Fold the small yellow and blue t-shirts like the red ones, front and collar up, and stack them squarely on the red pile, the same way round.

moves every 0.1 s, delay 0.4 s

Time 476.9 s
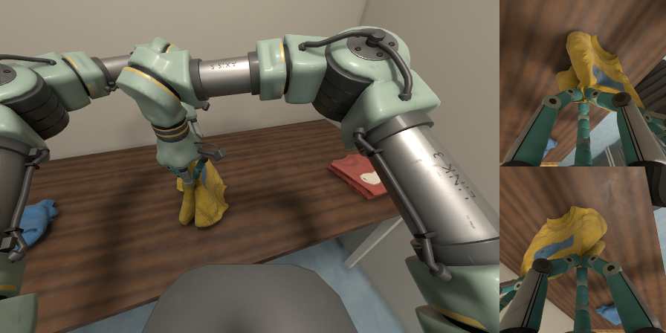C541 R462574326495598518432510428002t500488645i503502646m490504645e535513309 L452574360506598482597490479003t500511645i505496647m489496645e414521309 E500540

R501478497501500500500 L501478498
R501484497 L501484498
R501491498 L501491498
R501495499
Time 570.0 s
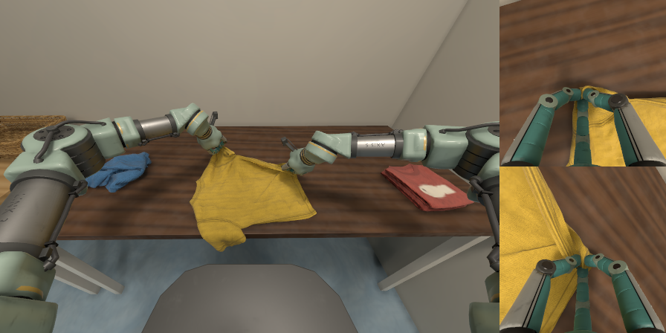C541 R541610374486580558596495529002t500490646i508506646m494504648e607543305 L465603402514580558596474513000t500508646i507495645m493496647e411549315 E500540

R500498498
B501500500
B509500500
B520500501
B531500501
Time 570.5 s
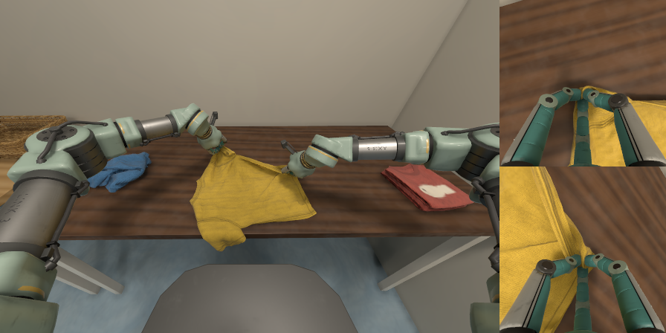C541 R540611372486580558596495529002t500490646i508506646m494504648e607543304 L465604403514580558596474513000t500508646i507495645m493496647e411550316 E500540

L500503504 B538500501
B541501501
B539501501
R499496496 B532500501
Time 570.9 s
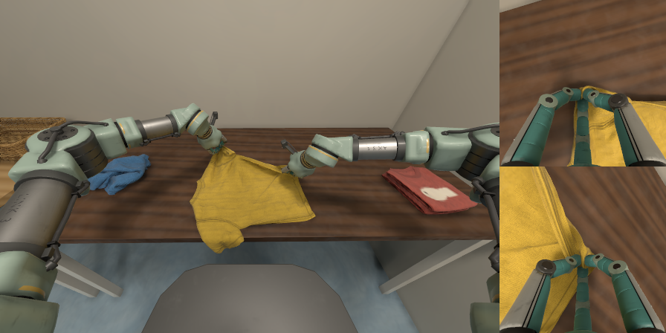C540 R540610373486580559596495529002t500490646i508506646m494504648e607543305 L465603404514580558596474513000t500508646i507495645m493496647e411550316 E500540

B521500500
hold
hold
hold
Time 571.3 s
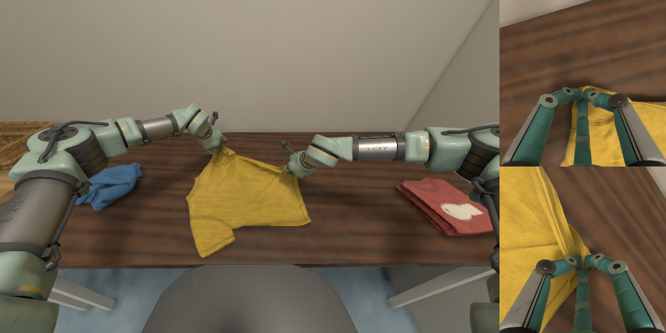C541 R540611371486580558596496529002t500490646i508506646m494504648e607542303 L465604402514580558596474513000t500508646i507495645m493496647e411549314 E500540

hold
hold
hold
hold
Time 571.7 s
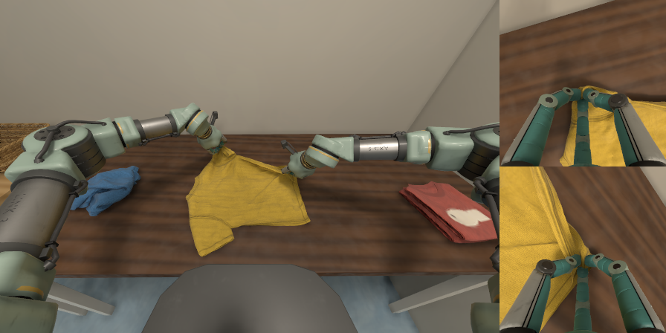C540 R540610372486580559596495529002t500490646i508506646m494504648e607542305 L465603403514580558596474513000t500508646i507495645m493496647e410549316 E500540

hold
hold
hold
hold
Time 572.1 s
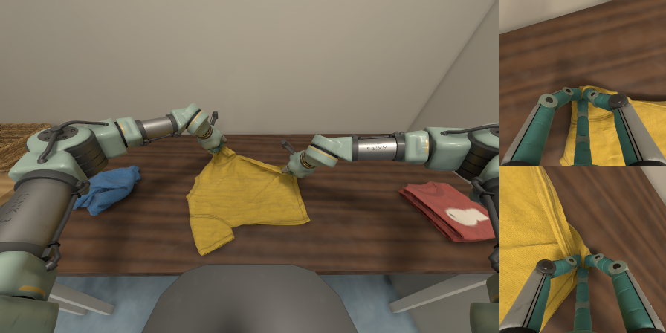C541 R540611372486580558596496529002t500490646i508506646m494504648e607543304 L465604403514580558596474513000t500508646i507495645m493496647e411550315 E500540

hold
hold
L500497498
R500498499 L500494497
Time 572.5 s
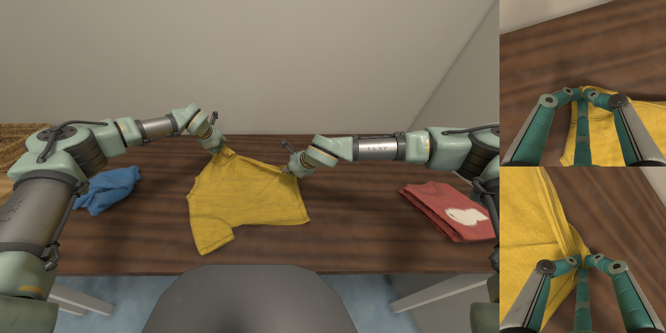C541 R540611372486580558596495529002t500490646i508506646m494504648e607543304 L465604403514580558596474513000t500508646i507495645m493496647e411549316 E500540

R500497499500500500500 L499489496500500500500
R501497500499500500500 L499484492499500500500
R501496500498500500500 L500480489498500500500
R501496501498500500500 L500478484498500500500
R501497500497500500500 L500478481498500500500
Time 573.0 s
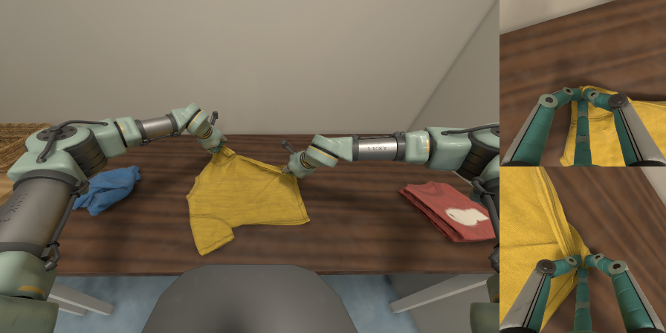C541 R540611372486580558596496529002t500490646i508506646m494504648e607543304 L465603403514580558596474513000t500508646i507495645m493496647e411549316 E500540

R501498500497500500500 L499481477497500500500
R501498499496500500500 L500484474496500500500
R500498499496500500500 L500487472495500500500
R501498499496500500500 L500489471496500500500
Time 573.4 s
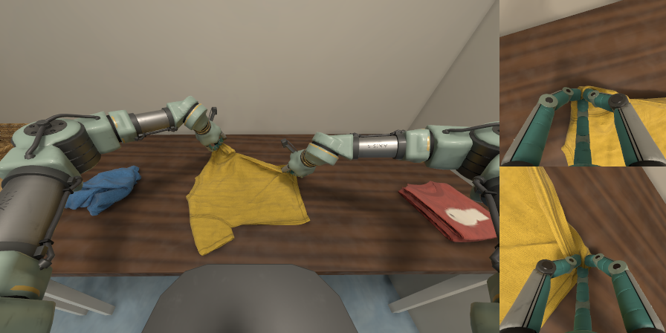C541 R541610372486581556596496529002t500490646i508506646m494504648e607542304 L466597399514581556596474514001t500508646i507495645m493496647e408544314 E500540

R501498499496500500500 L500492471496500500500
R501498498496500500500 L500495470496500500500
R501499498496500500500 L500499470495500500500
R501500498496500500500 L501501470495501500500
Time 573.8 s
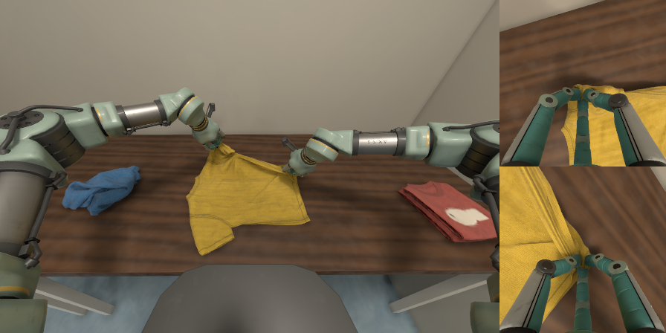C541 R541610372486584552596498529002t500490646i508506646m494504648e606541305 L465592390514584553596475515000t500508646i507495645m493496647e405539311 E500540

R501501497496500500500 L500505471495500500500
R501502497496500500500 L500507472495500500500
R501502497496500500500 L500510472495500500500
R501503497495500500500 L500511472495500500500
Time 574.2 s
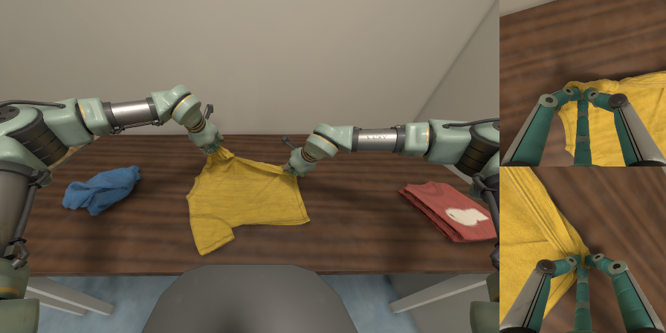C541 R541610372486587548596499529002t500490646i508506646m494504648e606540305 L466591380514586549596476516000t500508646i507495645m493496647e401537309 E500540

R501503496495500500500 L500513473495500500500
R501503496496500500500 L501514474495500500500
R501503497496500500500 L500516476496500500500
R501503497496500500500 L500517477496500500500
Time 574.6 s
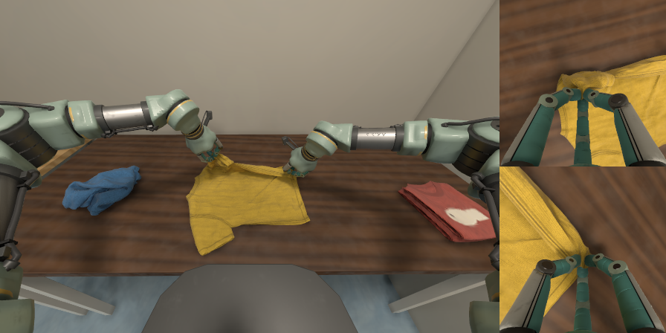C541 R542611371486589544596501529002t500490646i508506646m494504648e605541305 L466594371514589544596476517000t500508646i507495645m493496647e398537307 E500540

R500504497496500500500 L500518478496500500500
R500504497496500500500 L501519478495500500500
R500504496496500500500 L501520479495500500500
R500504496495500500500 L501521479495500500500
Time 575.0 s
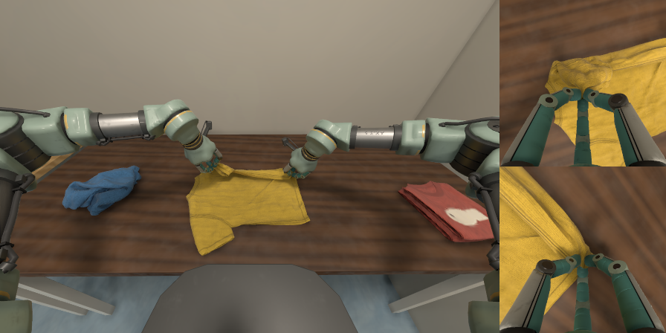C541 R542613371486591539596502529002t500490646i508506646m494504648e605541306 L466599362514591539596477518000t500508646i507495645m493496647e395540306 E500540

R500505496495500500500 L500521480495500500500
R500505497495500500500 L500521481495500500500
R500505497495500500500 L500519483495500500500
R500504497496500500500 L500517486496500500500
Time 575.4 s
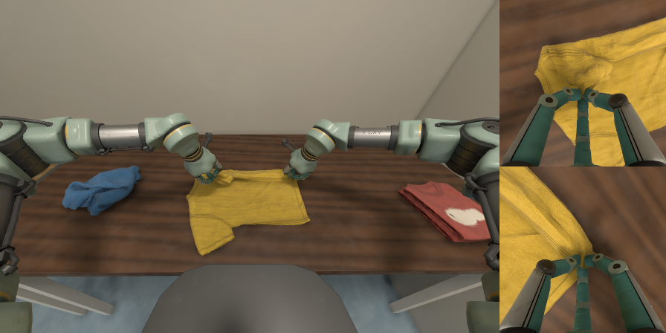C541 R542615370486593534596504529002t500490646i508506646m494504648e604542307 L466606355514593534596478520000t500508646i507495645m493496647e394543306 E500540

R500503497497500500500 L500513489496500500500
R500502497498500500500 L501509492
L501505495
hold
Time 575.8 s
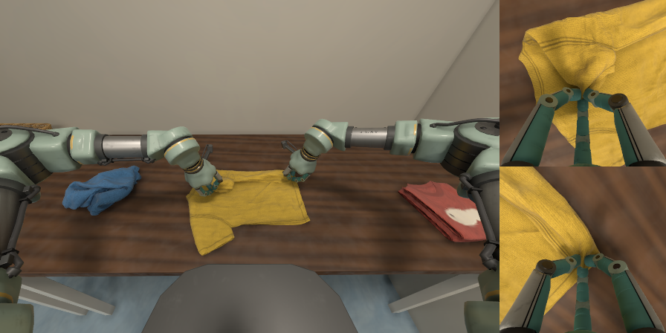C541 R542617369486595528596506528002t500490646i508506646m494504648e603543308 L466614349514595528596480521000t500508646i507495645m493496647e394547306 E500540

hold
hold
hold
hold
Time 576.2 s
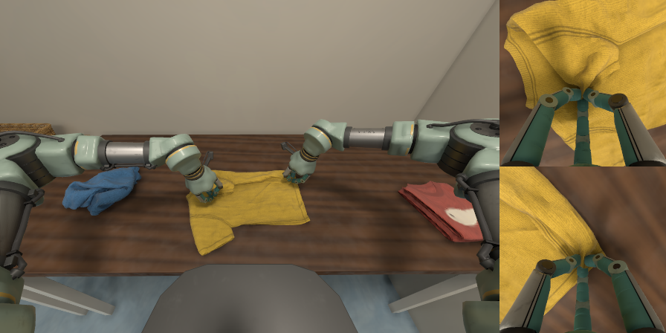C541 R542618368486596526596507528002t500490646i508506646m494504648e602543308 L466617346514596526596480522000t500508646i507495645m493496647e394548306 E500540

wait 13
Rt500527481i468480470m534480466 L500499498t500474481i470519471m534520467
R500500498t500512491i484490486m517490483 Lt500489491i485510487m517510484
R501500498t500492498i505502498m494504496 L499499497t500509499i506497499m494496497
Rt500485501i514507501m485509499 Lt500516501i514492502m486491500
R501498498t500484502i516508502m484510501 L499499497t500517502i517491503m484490501
R502497497t500490502i512506502 L500498497t500510502i512494502m488493502
R503496496t500497501i504502501m496503501 L499497495i504498501m496497501
R504495495t500501500 L499495494t500499500
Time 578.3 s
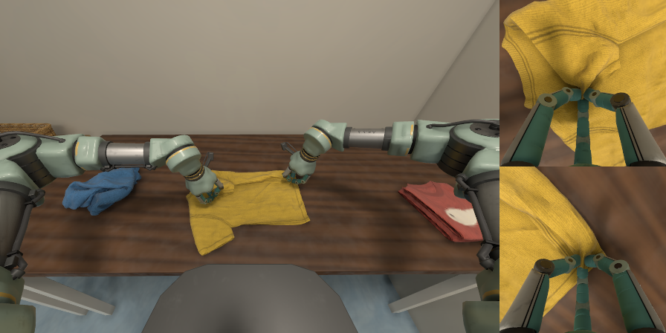C541 R542618368486596526596507528007t500487644i510506644m491504644e602543308 L466617346514596526596480521006t500513644i509494644m491496644e393548306 E500540

R505491494t500503499i497498499m503498499 L499491492i499500500m501500500
R506487493t500507498i491495497m509495497 L499487491
R506483493498500499500t500500501i499500500m500500501 L499483491498500501500
R506481493496500498500t500498501i502501501m497501501 L499481491497500502500
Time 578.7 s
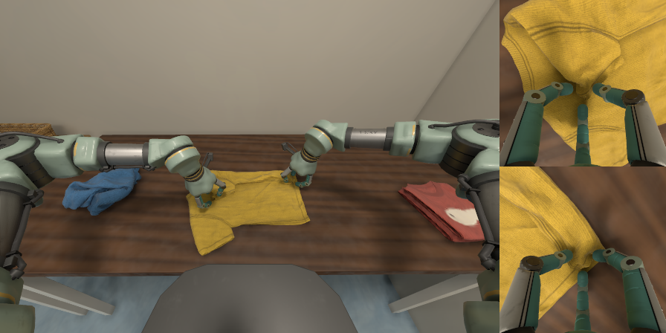C541 R543618367486596526596507528036t500474647i523513646m478513646e603543307 L466617345514596526596480522036t500526647i522487647m478487647e393548305 E500540

R507478489494501496500 L500478485495500503500
R507477483493501495500i502501501 L500478477493499504500
R504480472492501495500 L501481467492499504500
R502485463492500496500 L502487459491499504500
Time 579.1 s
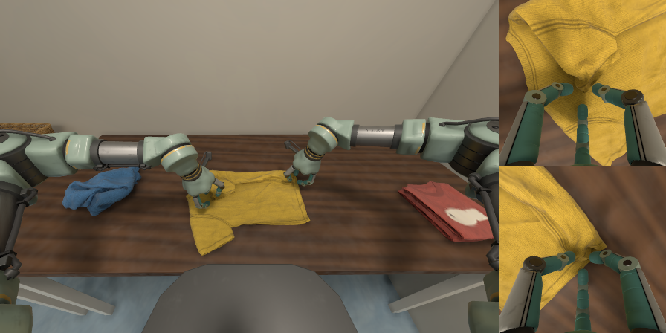C541 R545614365486596525596506528028t500477646i519511645m481511646e605539305 L465613342513596525596481522034t500525647i522487647m478487647e392545305 E500540

R501491457492500497500 L503493455492500504500
R500494455493500497500 L503496454493500504500
R500497454493501497500 L503497454493500503500
R499498454493501497500 L503499454493499503500
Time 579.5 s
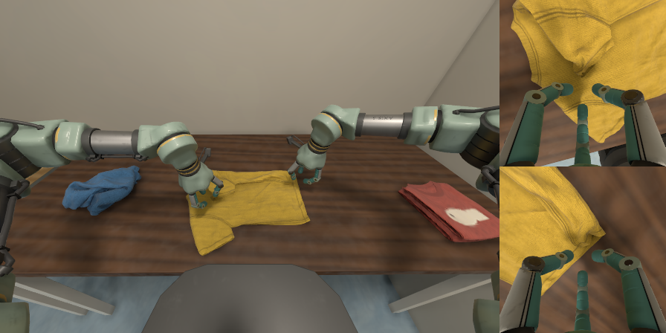C541 R547607359492598517596504527034t500475647i521512647m478512646e605533303 L465607334509598517596487524034t500525647i522487647m478487647e393539304 E500540

R499503454493501497500 L504503455494499503500e508500506
R499509456494500497500 L504509457494499503500e511503508
R498515462495500497500 L504515463495499503500
R498518470496500498500 L503519471496499502500
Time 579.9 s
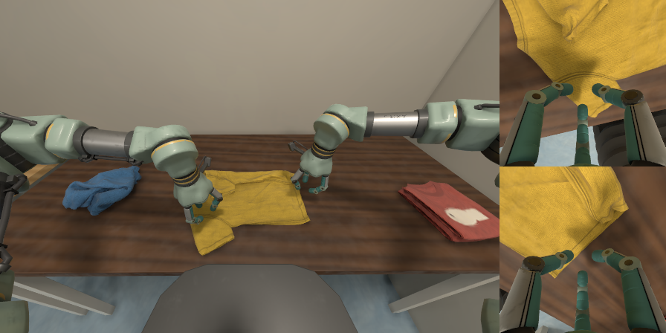C541 R547605343495599509597502526034t500475647i521512647m478512646e608530300 L466605318505599509597493525034t500525647i522487647m478487647e395538305 E500540

R498517479497500498500 L502517480497499501500
R498513486e497505504 L501513487498499501500
R498508492e497502503 L500507492
L500503496
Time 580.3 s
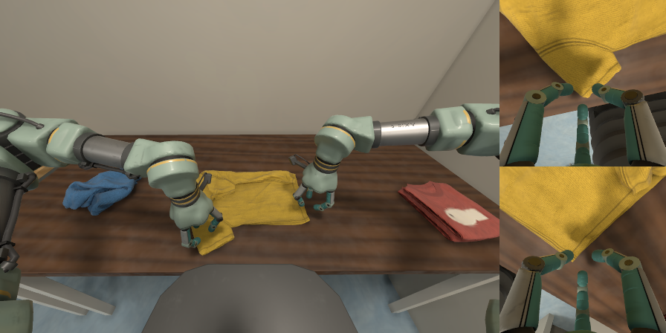C540 R547609329499600502597501525034t500475647i521512647m478512646e610532300 L468609304501600502596498526034t500525647i522487647m478487647e398540308 E500540

hold
hold
L500499499
hold
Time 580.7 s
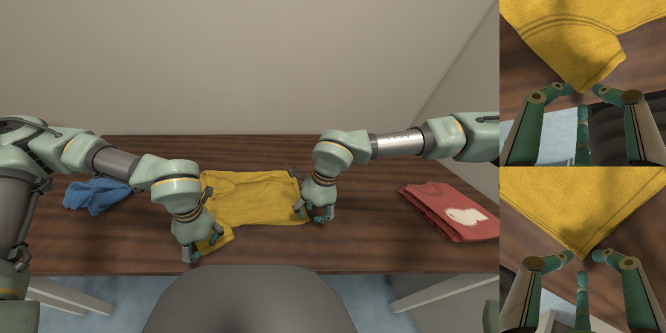C541 R547614324500600500597500526034t500475647i521512647m478512646e609533301 L468614300500600500596500527034t500525647i522487647m478487647e400542310 E500540

R500501499 L500502499
R500506500 L499506499
R499510500 L499510499
R498512500 L499512500
R498512500 L499512500
R498512500 L499513500
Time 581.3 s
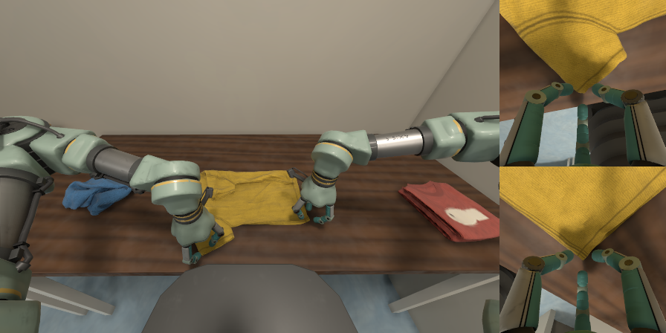C541 R547614324500600500597500526034t500475647i521512647m478512646e609533301 L468614300500600500596500527034t500525647i522487647m478487647e400543310 E500540

R499510500 L499510499
hold
hold
hold
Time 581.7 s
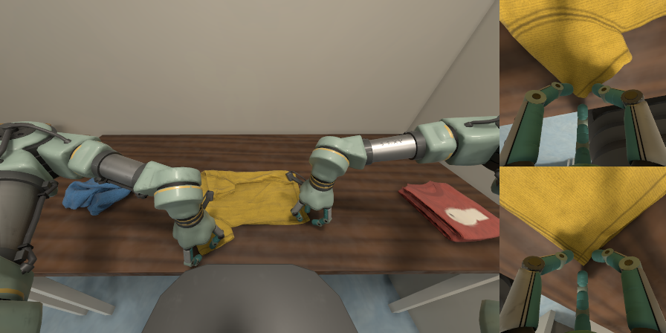C541 R546619325500600500597500526034t500475647i521512647m478512646e608536302 L468619300500600500596500527034t500525647i522487647m478487647e400546310 E500540

Rt500505500i496497500m504498500 L499502499t500496500i496503500m504503500
hold
Rt500505500m504498500 L500502500t500496500m504503500
R500502499t500505500i497498500m504498500 L500502499t500496501i497502501m505503500
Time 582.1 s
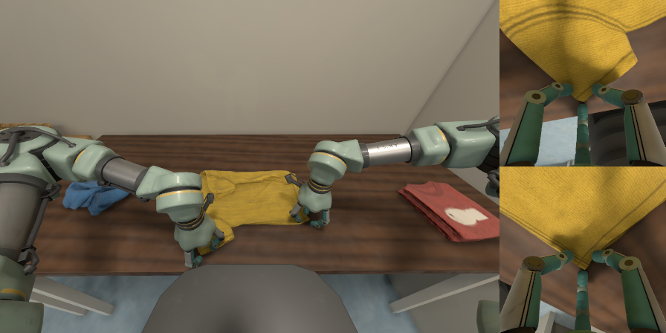C540 R546620325500600501597500526033t500476647i521513646m478512646e608537303 L468620301500600501596500527034t500524646i521487646m478487647e400547311 E500540

Rt500505500i497498500m504498500 Li497502501
Rt500505500m504498500 Lt500496501i497502501m505502500
Rt500504500i497498501m504498500 Lt500495500i496503500m505503500
Rt500504500i497498501m504498500 Lt500495500i496503500m505503500
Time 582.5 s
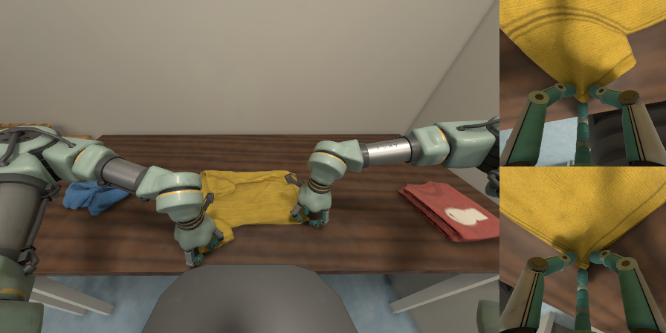C540 R546620325500600501597500526023t500482646i517510646m482510646e608537303 L468620301500600501596499527023t500519646i517490646m483490647e400547311 E500540

Rt500504500i497498501m504498500 Lt500495500i496503500m505503500
Rt500504500i496498500m505497500 Lt500496500i496502500m505503499
Rt500505500i496498500m505497500 Lt500496500i496502500m505503499
Rt500505500i496498500m505497499 Lt500499500i496502500m506503499
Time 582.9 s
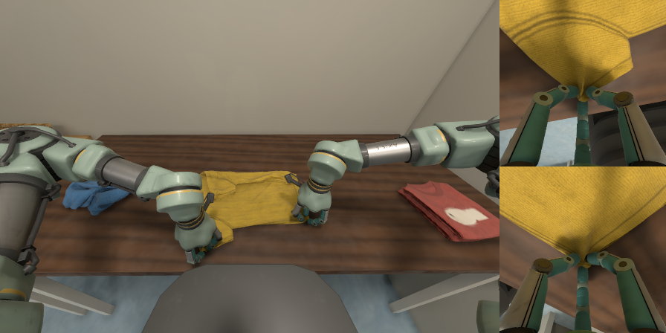C540 R546620326500600501597500526013t500487646i513508646m487508647e608537303 L468620301500600501596499527011t500513646i512493646m488493647e400547311 E500540

Rt500505500i497498500m506497499 Lt500501500i500499500m506503499
Rt500500499i496497500m506497499 Lm507504499
Rt500499499i500499500m506496499 Lt500488494i484508491m517509489
Rm507496498 Lt500476486i471516478m529516475
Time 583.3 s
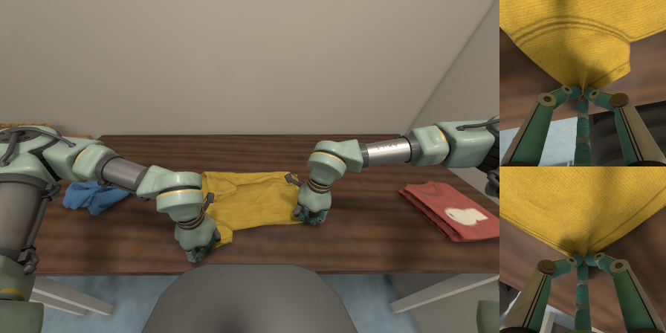C540 R546620326500600501597500526005t500492647i510506647m491505648e608537303 L468620301500600501596499527006t500511647i510495647m491495648e400547311 E500540

Rt500502499i498498499m505498497 Lt500468477i463521464m537521460
Rt500514493i483491490m518490487 Li464521465m537521461
Rt500525484i470484476m531483473 Lt500470478
Rt500531477i463479464m538478460 Lm536521462
hold
R499501499i464479465m535482463 L499502499
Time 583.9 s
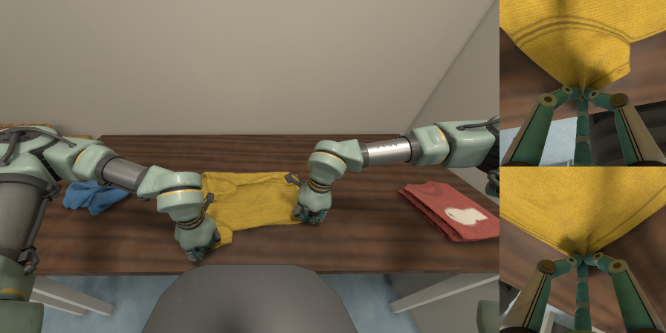C540 R546620326500600501597500526002t500491647i509505646m493504648e608537303 L468620301500600500596500527002t500509646i509495646m493496647e400547311 E500540

Rm535482464 L499502500
hold
L500502501
R499501500
hold
R499501500 L500502501
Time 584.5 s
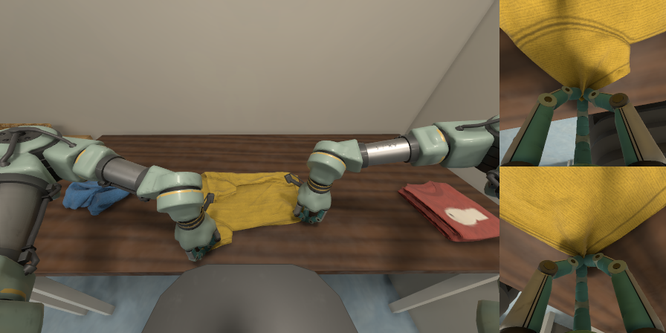C540 R546620326500600501597500526000t500493645i508505646m495501646e607537303 L468620301500600500596500527002t500509646i509495646m493496647e400547311 E500540

R499501500
L500502502
R499501500
R499501500
R498501500 L500502501
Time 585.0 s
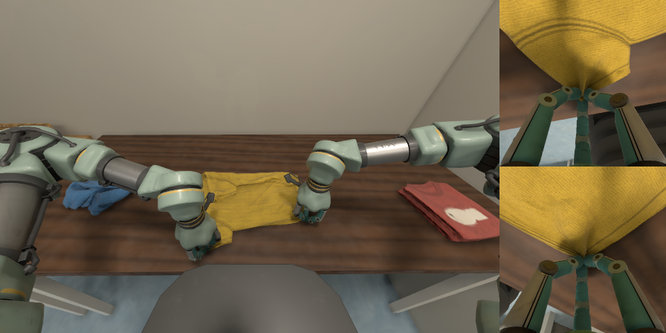C540 R545620326500600500597500526000t500493645i508505646m495501646e607537304 L468620301500600500596500527002t500509646i509495646m493496647e400547311 E500540

L500502502
R499501500
hold
hold
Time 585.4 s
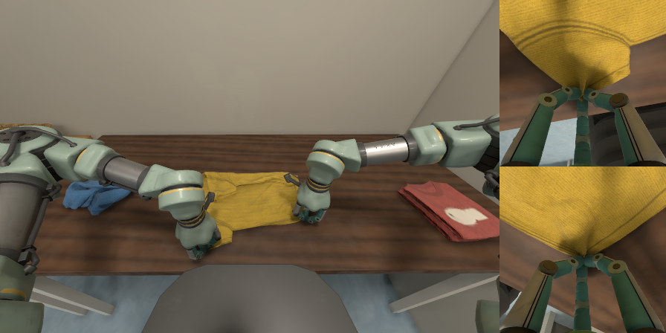C540 R545620326500600500597500526000t500493645i508505646m495501646e607537304 L468620302500600500596500527002t500509646i509495646m493496647e400547311 E500540

hold
hold
hold
hold
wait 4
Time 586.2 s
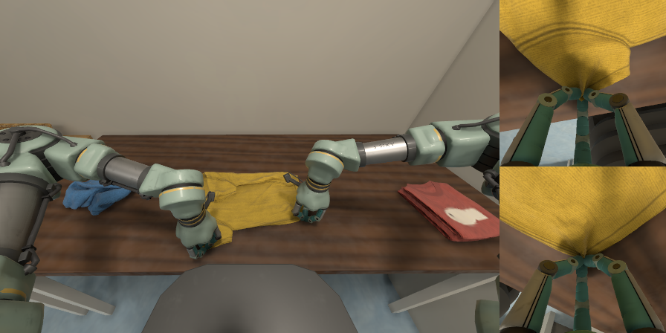C540 R545620326500600500597500526000t500493645i508505646m495501646e607537304 L468620302500600500596500527002t500509646i509495646m493496647e400547311 E500540

R500499500499500500500 L500497500
R500497500499500501500 L500491501499500499500
R500494501498500501500 L500484504498500498500
R500490501498500502500 L500477506497500498500
R500488502497500502500 L499472509497500498500
R500488502497500502500 L499470511497500498500
R500489504496500502500 L499470513497500498500
R500489505497500502500 L499471515496500498500
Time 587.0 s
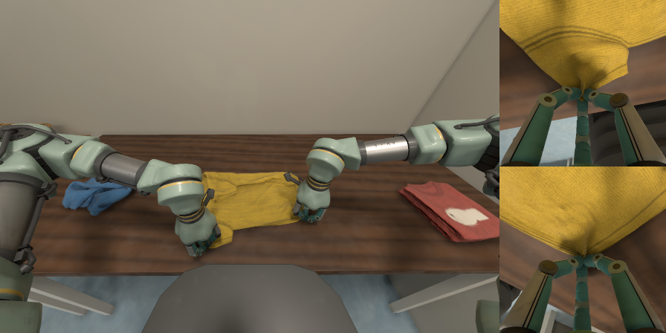C541 R545619326499600498597501526000t500493645i508505646m495501646e607536303 L468616303502600498596499527002t500509646i509495646m494496647e399545309 E500540

R500490506497500502500 L499473517496500498500
R500491506497500502500 L500474519497500498500
R500492506496500502500 L500475520497500498500
R500493506496500502500 L500477522497500498500
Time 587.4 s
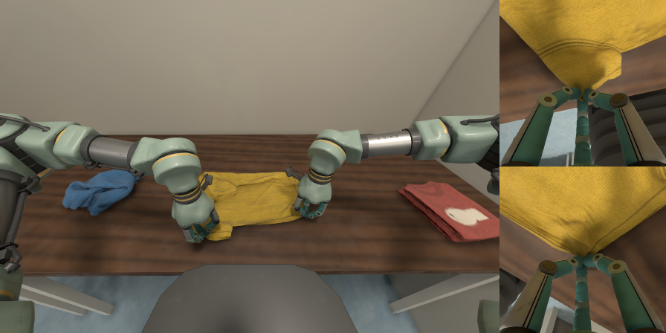C541 R545615328496600494597505525000t500493645i508505646m495501646e608535302 L468606308504600494596498527002t500509646i509495646m494496647e396539307 E500540

R500494507497500502500 L499481525497500499500
R500494508497500501500 L499484527497499499500
R500495509497501501500 L499487528497499499500
R500495509496500501500 L499489529497500499500
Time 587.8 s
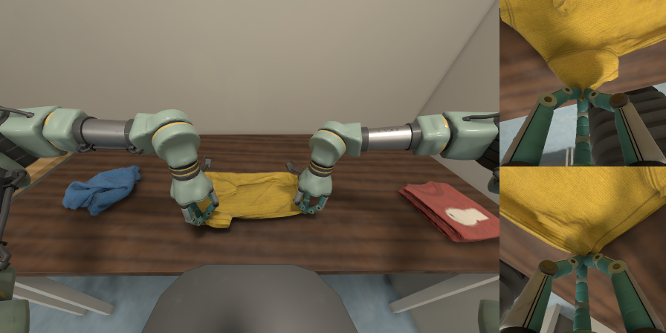C541 R545613330494599490596508525000t500493645i508505646m495501646e607535302 L468598315506599490596497527002t500509646i509495646m494496647e396535305 E500540

R500496509496500501500 L499491530497500499500
R500497509496500501500 L499492530497500499500
R500498510497500501500 L499494531497500499500
R500498510497500501500 L500497531497500500500
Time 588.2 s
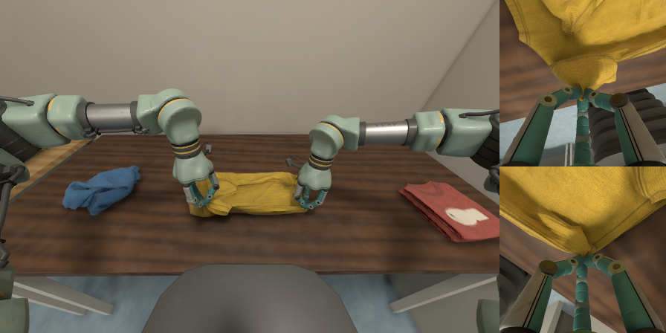C541 R545611333492599486596511524000t500493645i508505646m495501646e606535303 L467593325508599486596497528002t500509646i509495646m494496647e398533306 E500540

R500499510497500500500 L500501531497500500500
R500501510497500500500 L500504530497500500500
R500502510497500500500 L500508529497500500500
R500503509497500500500 L500511528497500500500
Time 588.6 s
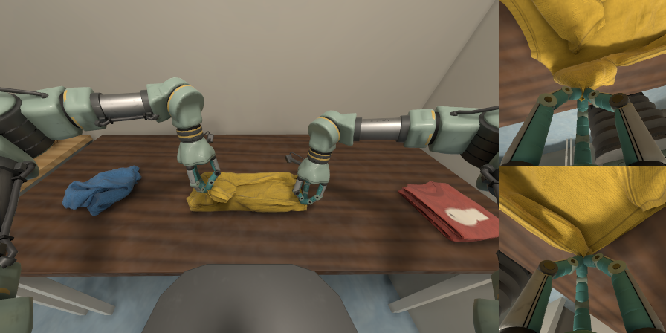C541 R545611337491598481596513524000t500493645i508505646m495501646e604535305 L467591335509598482596497528002t500509646i509495646m494496647e403532308 E500540

R500503509497500500500 L500514527497500500500
R500504509497500500500 L500515526497500500500
R500504508497500500500 L500517525
R500505507 L500519524498500500500
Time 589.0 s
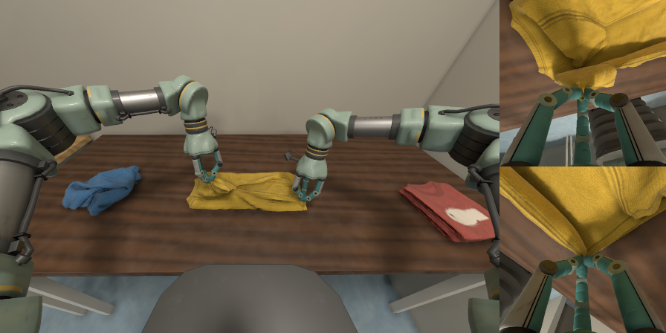C541 R545612340491597477596514523000t500493645i508505646m495501646e601536307 L467594346508597477596498528002t500509646i509495646m494496647e410533312 E500540

R500505507498500500500 L499521522
R500505506 L500523520499500500500
R499505506 L500523518499500500500
R499505505499500500500 L500524516
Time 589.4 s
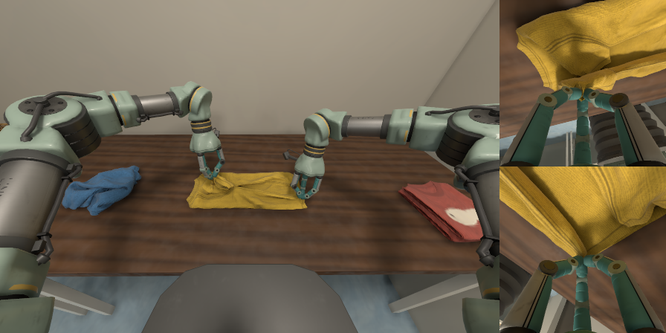C541 R545613343491596474596515523000t500493645i508505646m495501646e598538309 L468600355509596474596499528002t500509646i509495646m494496647e417537316 E500540

R500505504 L500523513
R500504503499500500500 L500520511500500500500
R500503502 L499516508
R499502501499500500500 L499510505
